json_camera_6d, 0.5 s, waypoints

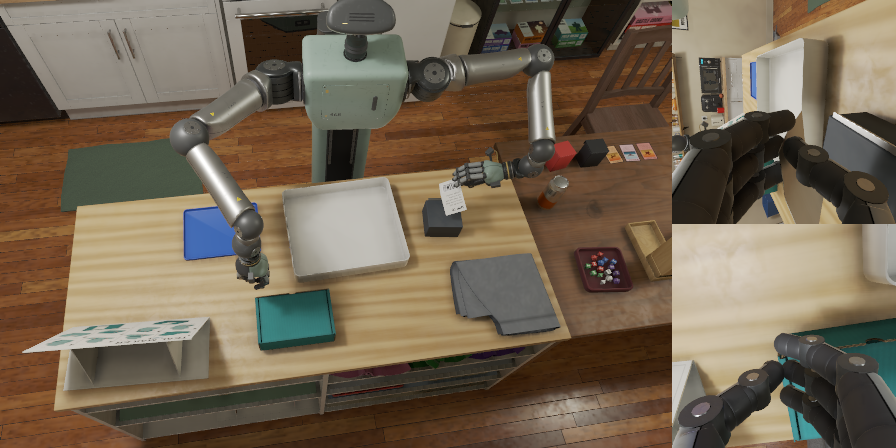R -243 167 1540, -4 50 87, 100 -4 6, 0, tips 0 -9 145, 23 2 146, 0 6 147, -23 3 146. L 411 -149 1719, -94 16 29, 33 46 82, 0, tips 0 8 144, 23 -1 145, 0 -6 148, -23 -3 145. Base. Camera 1584, 4 -49 -87
{"right": {"position": [-0.243, 0.167, 1.540], "rotation": [-0.066, -0.868, 0.492, 0.997, -0.039, 0.065], "gripper": 0.000, "thumb": [0.000, -0.009, 0.145], "index": [0.023, 0.002, 0.146], "middle": [0.000, 0.006, 0.147], "ring": [-0.023, 0.003, 0.146]}, "left": {"position": [0.411, -0.149, 1.719], "rotation": [0.001, -0.873, 0.488, 0.334, 0.460, 0.823], "gripper": 0.000, "thumb": [0.000, 0.008, 0.144], "index": [0.023, -0.001, 0.145], "middle": [0.000, -0.006, 0.148], "ring": [-0.023, -0.003, 0.145]}, "base": [0.000, 0.000, 0.000]}

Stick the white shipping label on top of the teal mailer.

{"right": {"position": [-0.246, 0.168, 1.541], "rotation": [-0.073, -0.867, 0.493, 0.997, -0.046, 0.066], "gripper": 0.000, "thumb": [0.000, -0.006, 0.143], "index": [0.023, 0.002, 0.145], "middle": [0.000, 0.002, 0.146], "ring": [-0.023, 0.003, 0.146]}, "left": {"position": [0.408, -0.149, 1.718], "rotation": [-0.007, -0.873, 0.488, 0.332, 0.459, 0.824], "gripper": 0.000, "thumb": [0.000, 0.000, 0.141], "index": [0.023, -0.002, 0.145], "middle": [0.000, 0.004, 0.144], "ring": [-0.023, -0.002, 0.145]}, "base": [0.006, -0.092, 0.004]}
